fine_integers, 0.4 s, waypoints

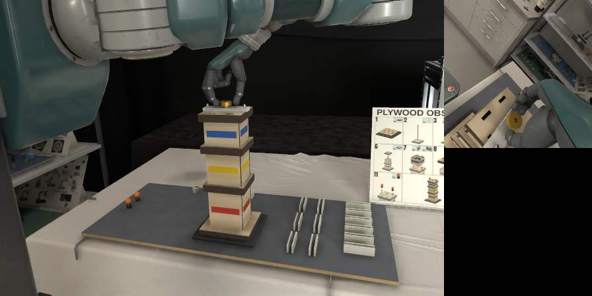R 476 -127 358, 0 0 -100, -27 96 0, 31, tips 15 24 124, 23 70 126, 6 70 125, -10 40 66, -21 39 60. Base. Camera -336 -407 498, 90 33 -29, 33 -94 -5
47567,-12742,35834,4304,-31100,26,3109,1498,2407,12409,2322,6999,12580,647,7033,12542,-997,3998,6586,-2111,3919,5964,0,0,0

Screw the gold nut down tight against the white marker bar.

47614,-12728,35733,17244,-26236,1,3150,1499,2400,12411,2320,6994,12581,646,7016,12549,-1004,4009,6546,-2156,3940,5915,-3,-3,0
